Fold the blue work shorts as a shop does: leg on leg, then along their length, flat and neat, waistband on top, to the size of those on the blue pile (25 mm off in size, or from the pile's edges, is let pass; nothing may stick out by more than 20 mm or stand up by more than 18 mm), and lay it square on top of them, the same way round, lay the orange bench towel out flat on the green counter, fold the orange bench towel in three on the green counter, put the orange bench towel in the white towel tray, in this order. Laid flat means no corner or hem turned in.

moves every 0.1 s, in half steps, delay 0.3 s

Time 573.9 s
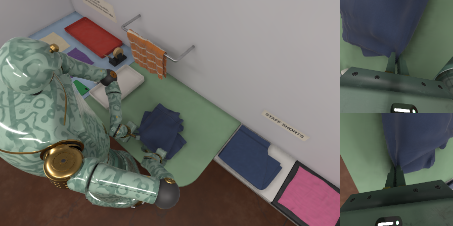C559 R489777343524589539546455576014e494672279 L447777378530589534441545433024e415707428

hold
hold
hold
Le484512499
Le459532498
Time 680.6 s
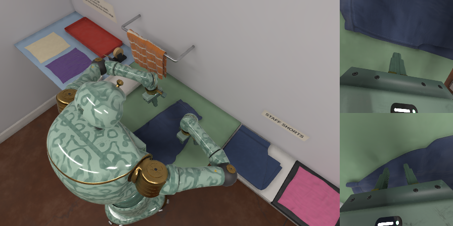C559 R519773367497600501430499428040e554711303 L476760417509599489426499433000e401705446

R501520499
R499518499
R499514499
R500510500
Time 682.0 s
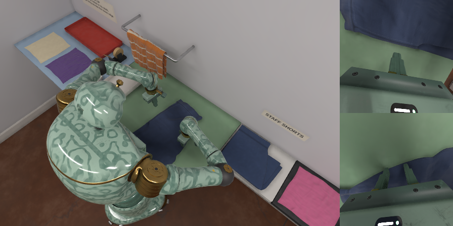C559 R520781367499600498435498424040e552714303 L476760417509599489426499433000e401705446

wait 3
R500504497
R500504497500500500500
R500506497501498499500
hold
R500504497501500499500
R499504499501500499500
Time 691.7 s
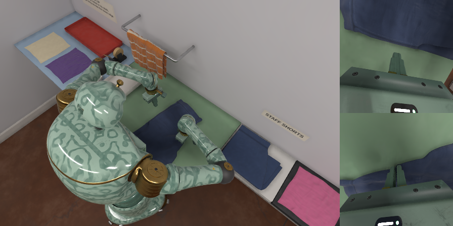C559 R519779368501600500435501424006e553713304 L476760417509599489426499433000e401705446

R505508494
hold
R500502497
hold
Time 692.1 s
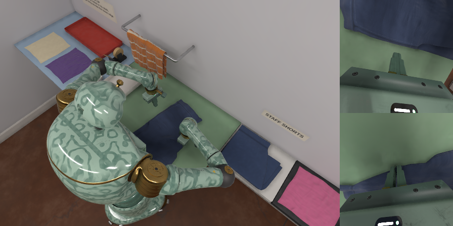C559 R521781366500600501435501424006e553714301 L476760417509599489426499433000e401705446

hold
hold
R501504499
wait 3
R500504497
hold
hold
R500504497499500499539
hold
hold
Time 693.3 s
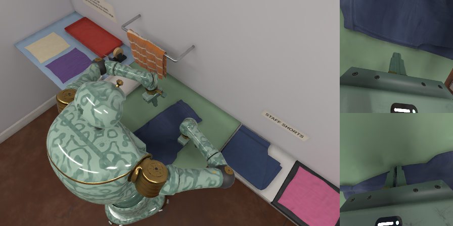C559 R521781366500600501435501424006e553714301 L476760417509599489426499433000e401705446

hold
hold
R499504499
hold
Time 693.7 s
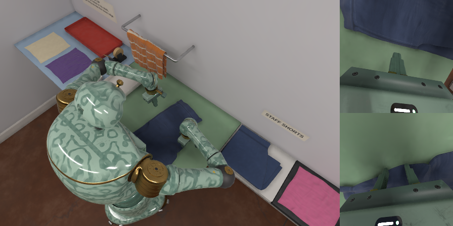C559 R521781366501600500435501424044e553714301 L476760417509599489426499433000e401705446

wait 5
R499492499500500500496
R499478499
R500460500
R497450500500496500500
R489446498500486500500
R476448497500478500500
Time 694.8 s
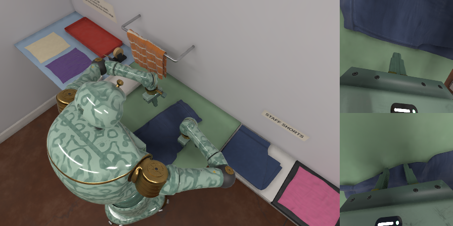C559 R521778366501600500435501424040e554711301 L476760417509599489426499433000e401705446

R459452495500472500500
R442456493499472501500
R433464493499474501500
R434474492500478500500
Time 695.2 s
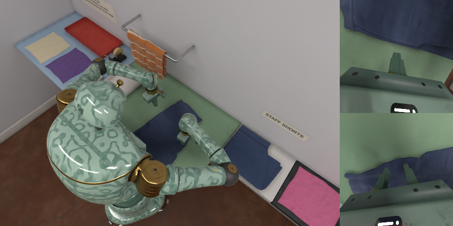C559 R517767365501600501445501417040e555706304 L476760417509599489426499433000e401705446

R444484493500484500500
R460492496499488501500
R479496497
hold
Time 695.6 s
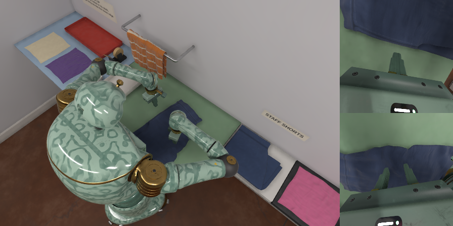C559 R503760364500600501461501408040e554703313 L476760417509599489426499433000e401705446

hold
hold
hold
hold
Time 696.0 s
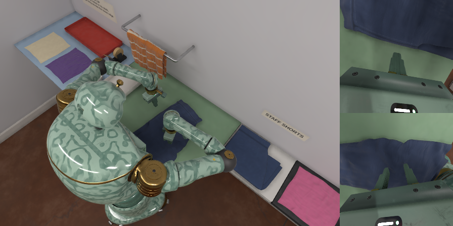C559 R499759363500600500465500406040e554703315 L476760417509599489426499433000e401705446

B495505500
B487514500
B478522500
B473526501
R496498499 B473527501
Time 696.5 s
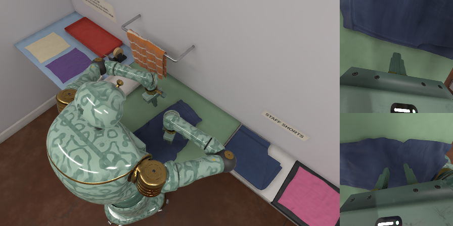C559 R497759363499600500464500407040e550703314 L473761417508599489426499433000e398705446

B477524500
B484517500
B493507499
B499501492
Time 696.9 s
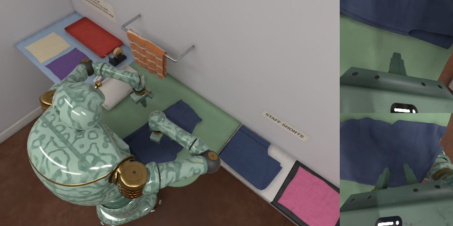C559 R479759362500600500465500406040e534703314 L456760415509599489426499433000e382705444

B500499479
B500500464
B500500450
B500500439
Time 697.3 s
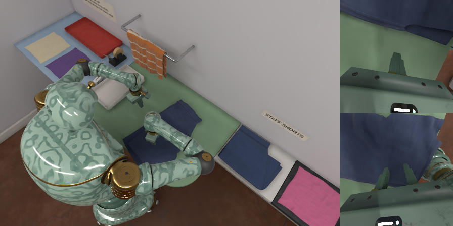C559 R479759360500600500462500408040e531703310 L457761414508599489424499435000e383705445

B500500433
B500500431
B500500434
B500500441
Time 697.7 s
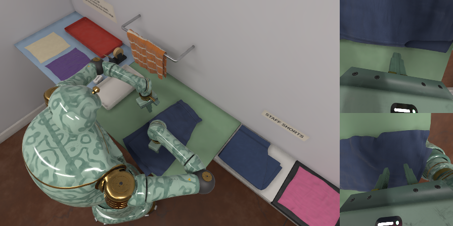C559 R485759346500600500446500416040e528703287 L473760403506599488414499449000e406705446

B500500451
B500500464
B500500480
hold
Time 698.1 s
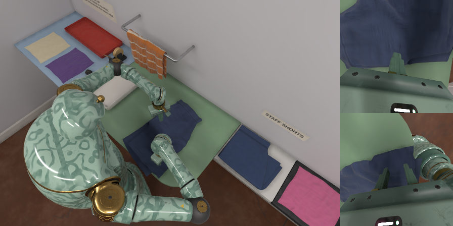C559 R489759331500600500432500427040e521703265 L487760389504599487406499466000e429705444

hold
hold
hold
hold
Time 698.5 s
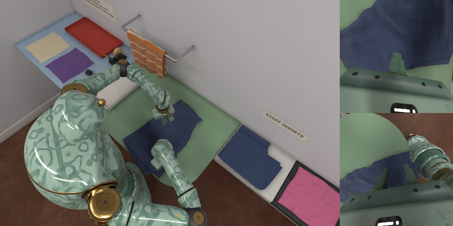C559 R489759328500600500429500429040e519703261 L489760386503599487405499469000e433705443

R500502500 L509502502500496500540
R500506500 L519504503501492501500
R500510500500498500500 L530508506503486503500
R500512497500496500500 L541512508504480501500
R500516497 L550514510504476501500
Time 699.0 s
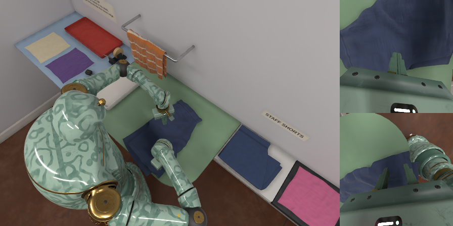C559 R489760328500600500429500429040e519704261 L491761386503599487406499467030e434705442

R501518499501498499500 L556516513506474503500
R500518500500496500500 L560516514506474503500
R500518500500496500500 L561516513504474501500
R500518500500496500500 L560516511504472501500
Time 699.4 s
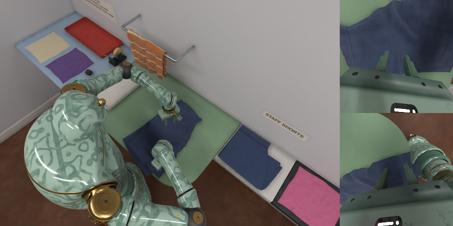C559 R489763327500600500431500428040e518706260 L500764388503599490412498453040e441705437

R501518499 L559516513506472503500
R501518499501498499500 L559516513506472503500
R501518499501496499500 L560516511504474501500
R500516500 L556514510504476501500
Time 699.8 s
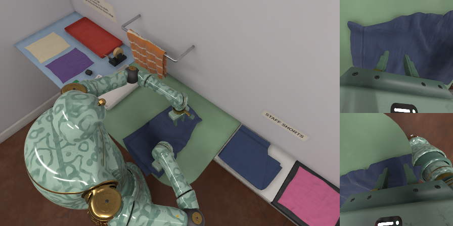C559 R490767327500600500433500426040e517709260 L514768391502600495423498436040e450705428

R501512501500498500500 L547512511504478501500
R500510500500498500500 L534510507504484498500
R499506499 L523506505504490498500
R499502499 L511502502503494500500
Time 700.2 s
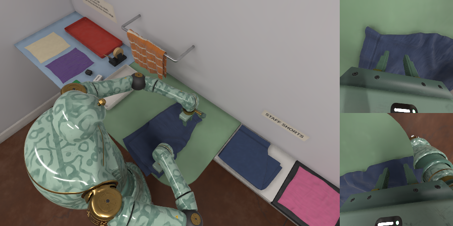C559 R490771327501600500435501424040e516712259 L526771394500600499437499422040e458705416

hold
R500500500
hold
L500500500
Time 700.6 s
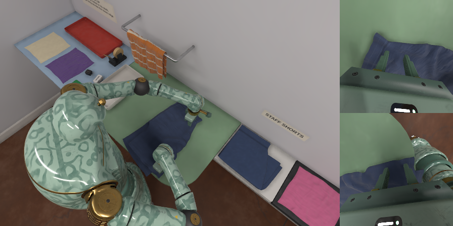C559 R490772327501600500435501424040e515713259 L530772394500600501443501418040e460705411

R499504501 L503504497499498499500
R499510501 L505508494499496499500
R499516501 L507516493500494500500
R499522501 L507522493501492501500
R499524501 L505524494500492500500
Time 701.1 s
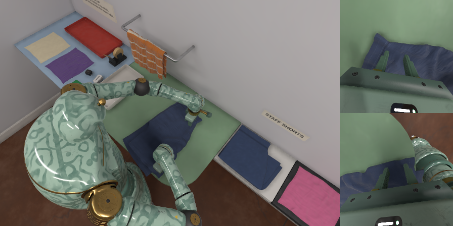C559 R490773327501600500435501424040e515713259 L531773394501600500443501418040e461706410

R499524501 L501524499
R499520501 L500518500500498500500
R500512500 L499512499
R499506499 L499506499
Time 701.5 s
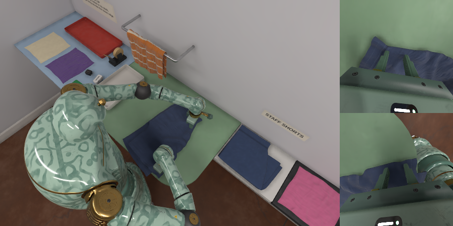C559 R490778328501600500435501424040e514717259 L532778393500600501448501415040e462708406

R499502499
hold
hold
L500502500
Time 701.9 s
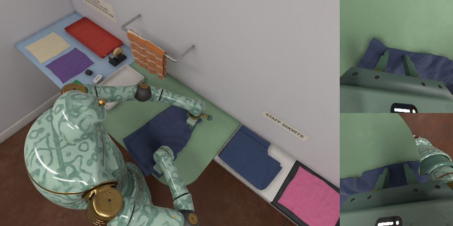C559 R490781328501600500435501424040e513718259 L532780393500600501448501414040e462708404

R500502500 L500504500
R500504500 L499504499
R499506499 L499506499
R499506499 L500506500
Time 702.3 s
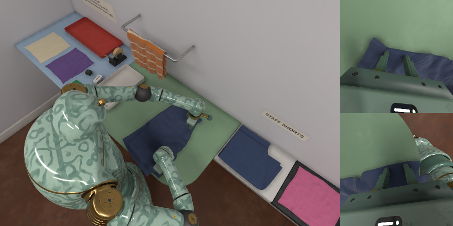C559 R490781328501600500435501424040e513718259 L533781393500600501448501414040e462709404

R500506500 L500506500
hold
hold
hold
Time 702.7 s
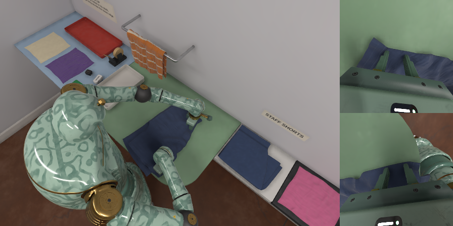C559 R490781328501600501435501424040e513718259 L532781393500600501448501415040e462709403

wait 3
R500506500500500500497 L499504499500500500497
R500504500
R500504500500500500497 L500506500500500500497
hold
R500506500500500500497 L499506501499500501497
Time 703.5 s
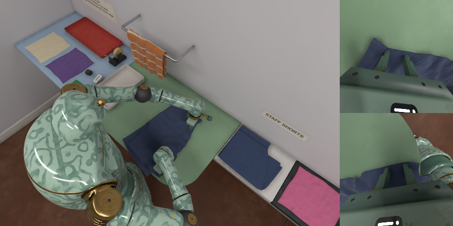C559 R490781328501600501435501424037e513718259 L532781393500600501448501415038e462709403

hold
R500504500500500500497 L497506500500500500497
hold
R500506500500500500497 L499506501500500500497
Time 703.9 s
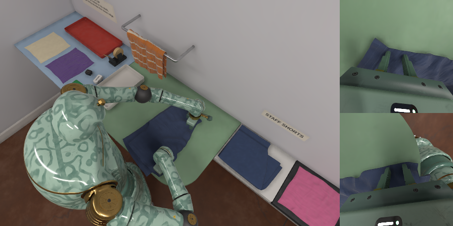C559 R490781328501600501436501424033e513718259 L532781393500600500448500415033e463709402

hold
R501506501500500500497 L497506500500498500497
R501504501
R501504501500502500497 L499506501500500500497
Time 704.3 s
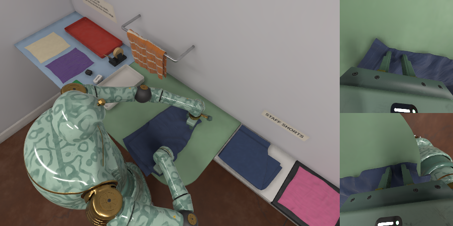C559 R490781328501600501436501423028e513718259 L532781392500600500448500415029e463709403

hold
R500506500500500500497 L499506501500500500497
hold
R501506501500500500497 L499506501500500500497
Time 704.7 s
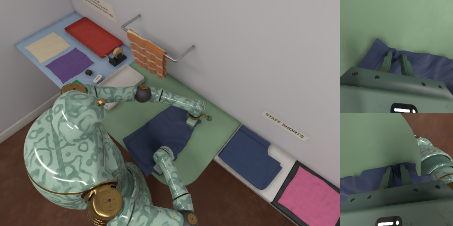C559 R490781328501600501435501424023e513718259 L532781392500600500448500415025e462709403

hold
R501504501500500500497 L497506500500500500497
hold
R500506500500500500497 L499506501500500500497
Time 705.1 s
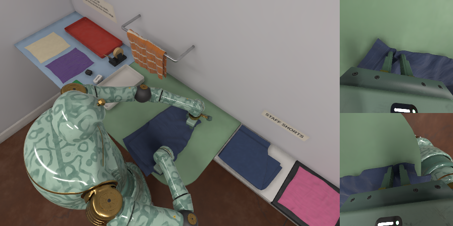C559 R490781328501600501436501423018e513718259 L532781392500600500448500415021e462709404

hold
R503506500500502500497 L499506501500500500497
L497506500
R501504501499500499497 L499506499500500500497
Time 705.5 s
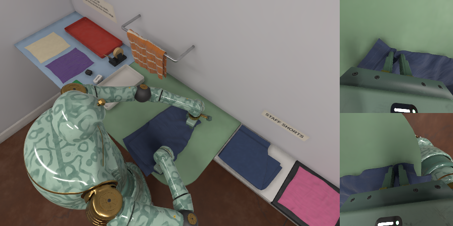C559 R490781329501600501436501423014e513718259 L532781392500600500448500414018e462709404

hold
R500506500500500500497 L499506501499500501497
hold
L499506501501500501497
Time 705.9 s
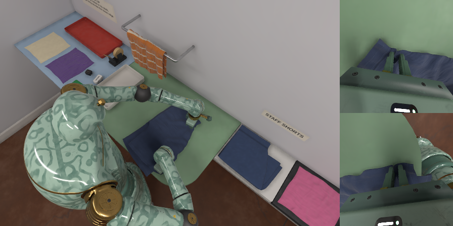C559 R491781329501600501436501424012e513718260 L532781392500600500448500414015e462709404

hold
L500506500500500500497
L500506500500500500497
L499506501500500500497
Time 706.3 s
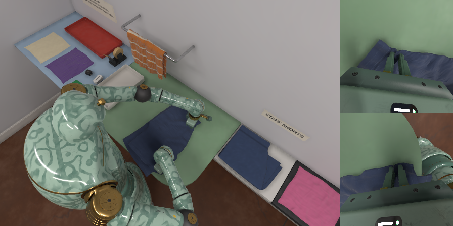C559 R491781329501600501436501423012e513718259 L532781392500600500448500414013e462709404

hold
L499506501500500500497
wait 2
R501506499499500501494 L499506501500500500494
R501506499499500501494 L499506501500500500494
R500504500500500500495
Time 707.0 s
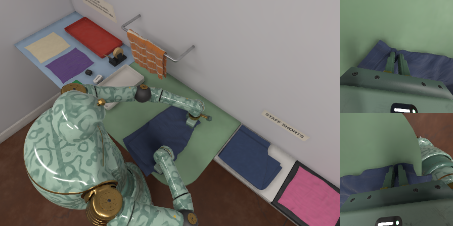C559 R491781329501600501436501424012e513718259 L532781392500600500448500414011e462709404

R500504500500500500495
R500506500500500500495 L500504500
R500506500500502500495
hold
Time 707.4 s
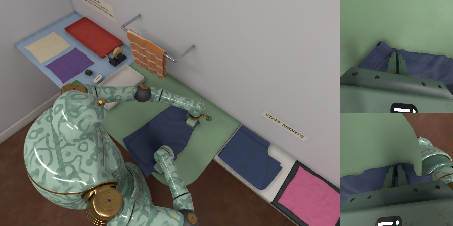C559 R491781329500600501436501423009e513718260 L532781392500600500448500414004e462709404

R500506500500500500500
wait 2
R500496500 L499500501
R500486500 L499492501500502497500
R499474499 L499482501501502493500
